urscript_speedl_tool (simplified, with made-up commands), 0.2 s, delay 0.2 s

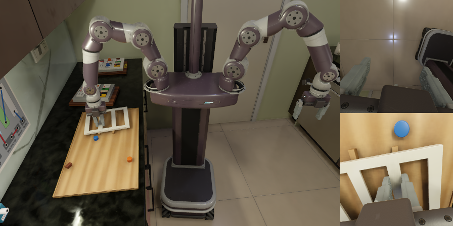R -384 731 874, -1 100 0, -97 -1 -23, 21. L 627 632 789, 0 100 0, -100 0 6, 94. Base. Camera 770, -1 61 79, 100 2 0

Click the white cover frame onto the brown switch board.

right: speedl(in_tool([-0.005, 0.002, -0.067, 0.00, 0.00, 0.00]), a=5)
right: rq_move(255)
left: speedl(in_tool([0.000, 0.000, 0.000, 0.00, 0.00, 0.00]), a=5)
left: rq_move(0)
set_base([0.000, 0.000, 0.00])
